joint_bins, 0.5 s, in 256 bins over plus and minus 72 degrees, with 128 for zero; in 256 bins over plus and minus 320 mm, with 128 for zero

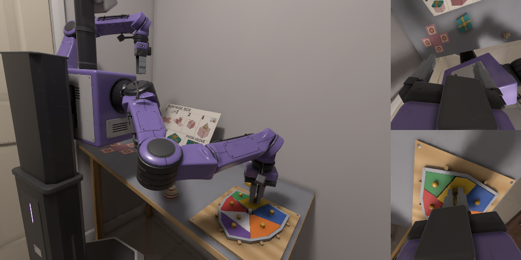R joints 120 139 68 107 -72 -109 -10, 202 -636 40, 11 3 -99, 28 -96 0, 11. L joints 155 15 79 95 11 -116 76, 295 -22 441, 0 0 -100, -61 -79 0, 94. Torso joints 686. Base. Camera -387 -677 399, 87 43 -24, 46 -88 8

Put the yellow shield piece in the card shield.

123 126 127 128 128 135 126 0 128 128 128 128 128 128 128 255 128 128 128 128
